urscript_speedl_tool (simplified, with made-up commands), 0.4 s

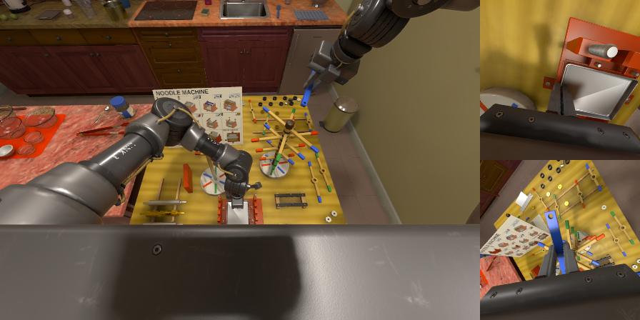R 223 321 452, -18 92 35, 92 29 -28, 15. L -11 727 204, 0 100 -1, 2 -1 -100, 2. Base. Head 0 60. Camera 751, 0 87 50, 100 0 0

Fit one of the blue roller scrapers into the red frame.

right: speedl(in_tool([0.000, 0.000, 0.000, 0.00, 0.00, 0.00]), a=5)
right: rq_move(255)
left: speedl(in_tool([0.002, 0.000, -0.009, 0.00, 0.00, 0.00]), a=5)
left: rq_move(227)
set_base([0.000, 0.000, 0.000])
set_head([0.00, 0.00])
